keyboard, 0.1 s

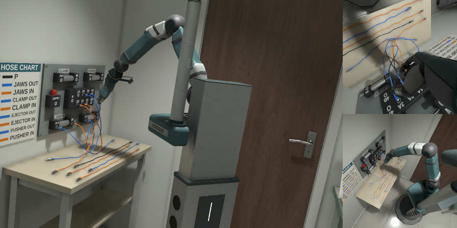R -329 301 1855, -29 55 79, -37 69 -62, 12, tips 18 28 107, 18 66 108, 6 44 74. Base. Camera 602, 3 18 98, 99 -15 0

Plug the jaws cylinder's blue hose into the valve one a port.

> d17 f6 w2 k1 e4 j2
